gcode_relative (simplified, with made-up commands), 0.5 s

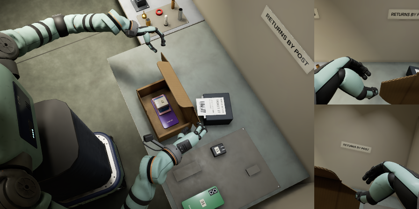R 592 -194 243, 46 58 -67, 88 -17 45, 30, tips 12 18 104, 18 61 105, 4 61 105. L 606 181 191, 30 -64 -71, -91 -42 0, 30, tips 12 -18 105, 18 -60 105, 4 -61 105. Base. Camera 426 -387 1019, 10 37 -92, 94 -33 -3

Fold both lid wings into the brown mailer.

T1 G91 G1 X42.1 Y-29.0 Z-34.9 A7.6 B18.2 C-0.6 S30.4
T2 G91 G1 X0.0 Y-0.3 Z0.1 A0.0 B0.0 C0.0 S30.0
